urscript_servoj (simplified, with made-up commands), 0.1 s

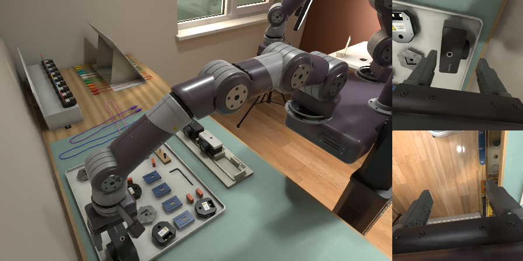R joints -39 22 10 109 0 39 39, 347 44 221, 0 0 -100, 0 100 0, 94. L joints 85 69 10 40 3 54 -86, 119 777 96, 6 11 -99, -3 99 10, 70. Torso joints 767. Base. Camera -245 797 657, 65 -45 -62, -57 -82 0
right: servoj([-0.6766, 0.3776, 0.1802, 1.9087, 0.0016, 0.6757, 0.6751])
right: rq_move(0)
left: servoj([1.4902, 1.2119, 0.1722, 0.6969, 0.0609, 0.9484, -1.5007])
left: rq_move(66)
set_torso([0.767])
set_base([0.000, 0.000, 0.0000])

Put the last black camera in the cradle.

left: servoj([1.4874, 1.2202, 0.1739, 0.6939, 0.0550, 0.9398, -1.4909])
